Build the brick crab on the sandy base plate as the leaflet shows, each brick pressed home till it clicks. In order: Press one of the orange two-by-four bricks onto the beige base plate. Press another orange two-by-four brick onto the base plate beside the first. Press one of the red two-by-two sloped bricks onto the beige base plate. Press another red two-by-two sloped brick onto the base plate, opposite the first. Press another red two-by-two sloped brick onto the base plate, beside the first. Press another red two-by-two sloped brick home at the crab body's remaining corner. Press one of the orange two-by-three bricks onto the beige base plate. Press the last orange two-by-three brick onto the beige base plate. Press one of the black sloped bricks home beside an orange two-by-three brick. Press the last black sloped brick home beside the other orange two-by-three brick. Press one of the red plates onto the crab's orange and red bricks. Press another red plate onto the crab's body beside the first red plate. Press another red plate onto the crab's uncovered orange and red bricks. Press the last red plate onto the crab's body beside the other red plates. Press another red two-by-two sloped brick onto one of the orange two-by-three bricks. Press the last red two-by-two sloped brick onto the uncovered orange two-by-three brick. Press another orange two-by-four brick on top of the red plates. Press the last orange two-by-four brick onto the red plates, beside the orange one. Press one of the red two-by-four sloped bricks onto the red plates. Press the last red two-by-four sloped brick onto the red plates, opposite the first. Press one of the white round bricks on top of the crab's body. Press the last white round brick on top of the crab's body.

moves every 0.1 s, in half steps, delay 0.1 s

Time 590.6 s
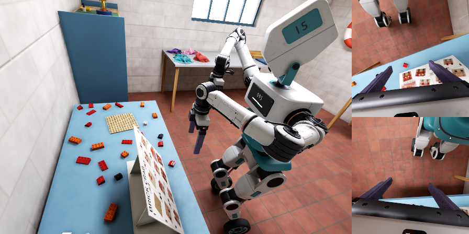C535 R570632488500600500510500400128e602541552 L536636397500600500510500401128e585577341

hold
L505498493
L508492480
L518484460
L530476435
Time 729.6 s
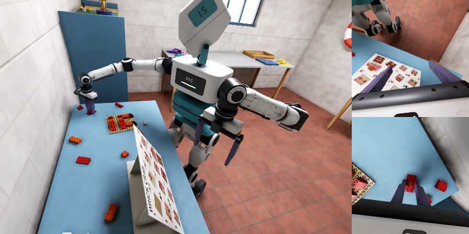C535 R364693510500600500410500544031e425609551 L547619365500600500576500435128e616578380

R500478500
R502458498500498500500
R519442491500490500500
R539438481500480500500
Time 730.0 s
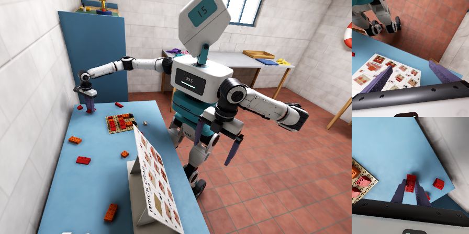C535 R365685509499600500409499542031e425606554 L547619365500600500576500435128e616578380

R568456469500458498500
R593480458500434498500
R604496451500420498500
R606502451500418496500
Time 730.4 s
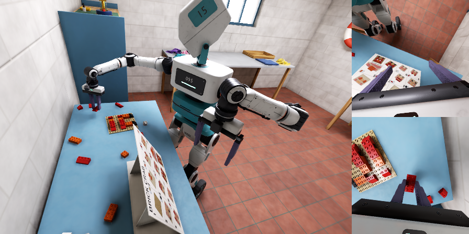C535 R381678502498600500400498505031e427603561 L547619365500600500576500435128e616578380

R600506453500430496500
R591508458500446498500
R570516467500468498500
R548520477
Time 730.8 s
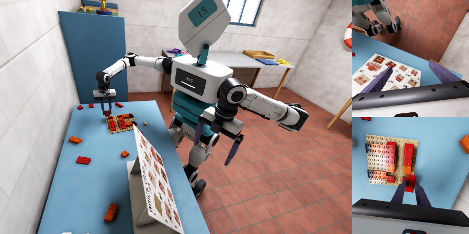C535 R403680492499600500410499457031e428604562 L547619365500600500576500435128e616578380

R525518488
R508512497
R500506500
hold
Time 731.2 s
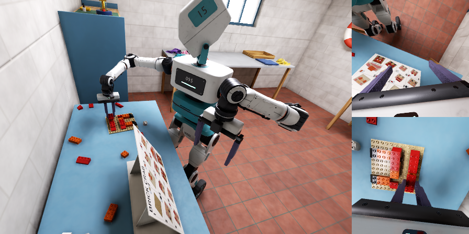C535 R406683490500600500410500457031e428605562 L547619366500600500576500435128e616578380

hold
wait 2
R500508498e498494498
R498516496
R500512496
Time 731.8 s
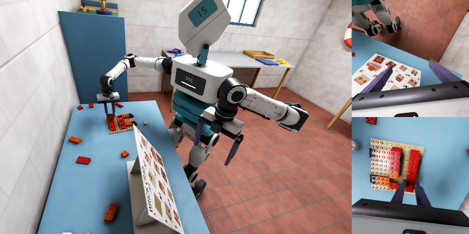C535 R406684490500600500410500457031e427604561 L547619365500600500576500435128e616578380

R504508498
R504506496
R500506494
R496504494
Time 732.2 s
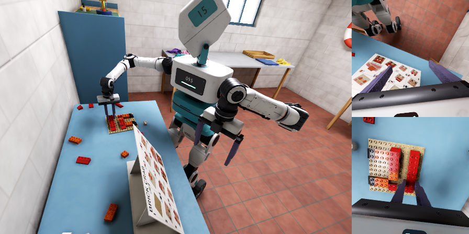C535 R407686489500600500410500457031e427605560 L547619366500600500576500435128e616578380

R494502498
R494500500
R498500502
R502512502
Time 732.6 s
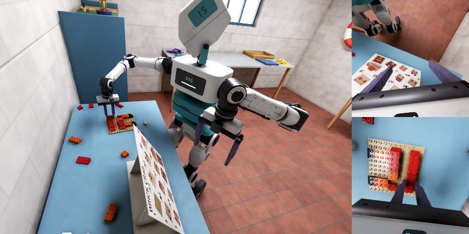C535 R406686489500600500410500457031e427605560 L547619365500600500576500435128e616578380

R504526502
R504528504
hold
hold
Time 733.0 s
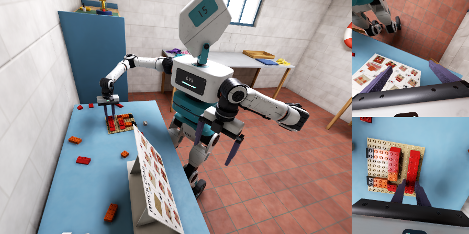C535 R406687489499600499410499457031e427605560 L547619366500600500576500435128e616578380

R504510502502500498505
R502502500502500498511
R502500500
hold
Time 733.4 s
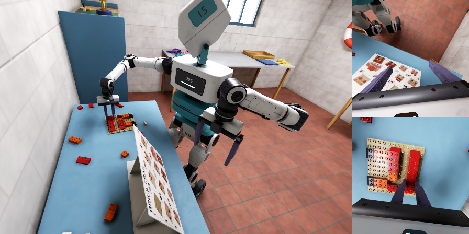C535 R406687489500600500410500457042e427605560 L547619365500600500576500435128e616578380

R500498500
R498494500
R500476498
R510458495500500500510
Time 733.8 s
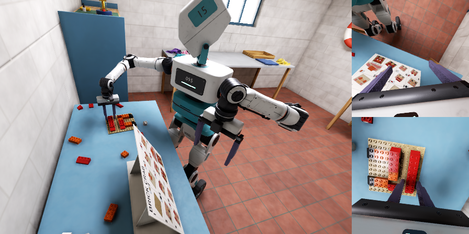C535 R406685489500600500410500457042e427605560 L547619365500600500576500435128e616578380

R542456479
R575466461
R594480448500502500500
R600494445500504500500
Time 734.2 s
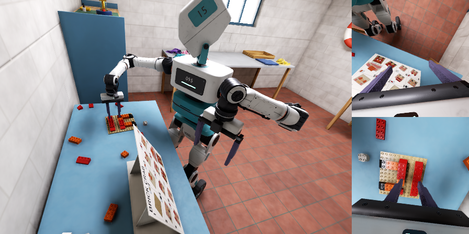C535 R420677481499600500409499458052e426605556 L547619365500600500576500435128e616578380

R604500443500504498500
R606500443500504498500e487522429
R606500443e490522419
R602502443500502500500e494524409
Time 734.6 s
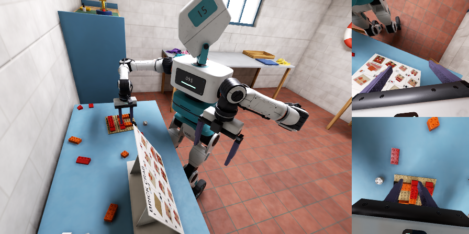C535 R444677468499600500408499460052e423610541 L547619365500600500576500435128e616578380

R598506449500504498500e500524410
R588512452
R567526465
R544536477
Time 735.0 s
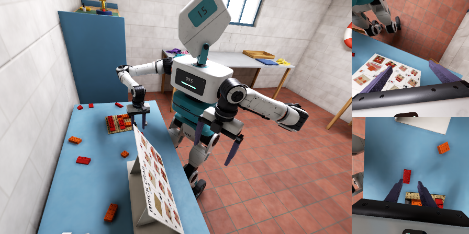C535 R463680458500600500408500462052e424616522 L547619365500600500576500435128e616578380

R521530489
R504518496
R500510500
hold
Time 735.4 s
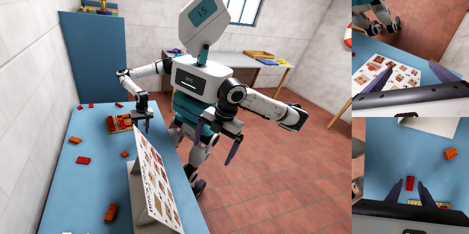C535 R465685457500600500408500462052e425619520 L547619366500600500576500435128e616578380

hold
hold
R500514502500500500494
R502530502
R502536500
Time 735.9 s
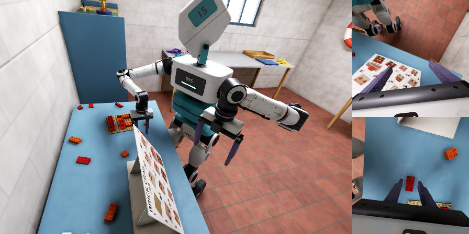C535 R465687457500600500408500462052e426620521 L547619365500600500576500435128e616578380

R500534498
R500522500
R500508500500498500460
R500502500500498500460
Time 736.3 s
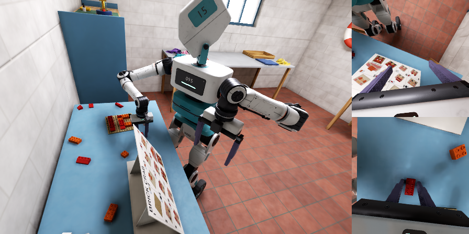C535 R466693457500600500408500462036e426622521 L547619365500600500576500435128e616578380

R500500500500500500490
R500500500500500500490
R500498500500500500490
R500480500
R498460502
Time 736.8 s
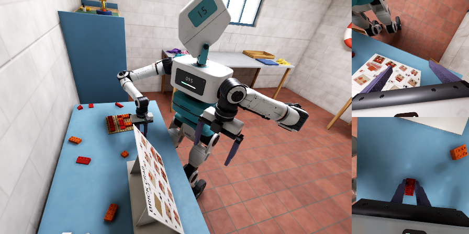C535 R466691457500600500408500461031e426621521 L547619365500600500576500435128e616578380

R487442511
R472436524500500500500
R447454544
R426478561500498500500
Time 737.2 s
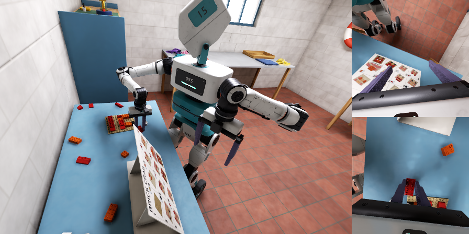C535 R459679462500600500408500461031e423615529 L547619365500600500576500435128e616578380

R415492570
R413498572502498500500
R413500572502496500500
R415502572
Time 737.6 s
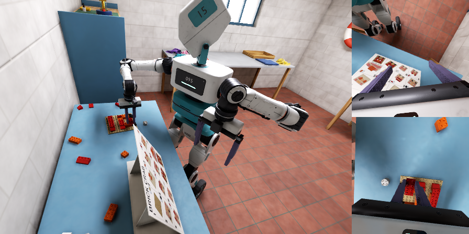C535 R440678478500600500409500459031e425608552 L547619365500600500576500435128e616578380

R419506569
R426508561500498502500
R443516546
R464520530
